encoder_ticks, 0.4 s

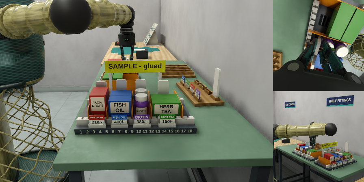R joints 102 68 80 126 -86 -88 -14, 587 -309 134, 1 0 -100, -94 33 -1, 19. Torso joints 608. Base. Camera 222 -1395 384, 33 88 -33, 93 -36 -1
3207,2823,2959,3477,1066,1044,1892,19,608,0,0,2048

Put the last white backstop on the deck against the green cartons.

3245,2826,2968,3455,1103,1014,1868,19,608,0,0,2048
